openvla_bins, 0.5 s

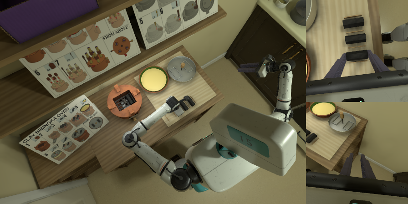R 585 -225 1170, -55 -12 83, 57 -78 27, 26. L 168 49 1229, 23 16 96, 56 79 -27, 74. Base. Camera 1229, 0 -32 -95

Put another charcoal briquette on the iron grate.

128 128 128 128 128 128 52 59 112 82 128 128 130 128 128 128 128
